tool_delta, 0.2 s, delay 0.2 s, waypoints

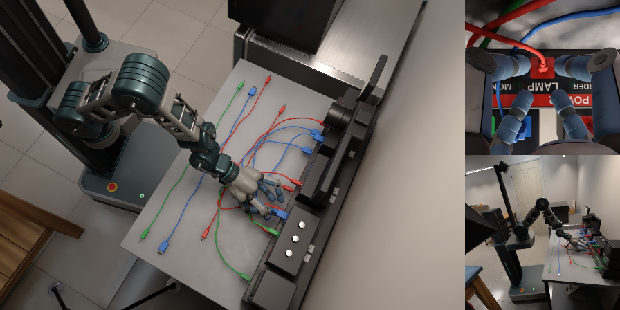R 135 983 246, 75 54 -38, 66 -59 46, 40, tips 0 -32 158, 30 0 158, 0 28 157, -30 0 157. Base. Camera 1035, 2 93 38, 100 -2 0

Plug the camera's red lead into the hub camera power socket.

R477495404525487518501t500501500i500500500m500502500r499500500 B500500500
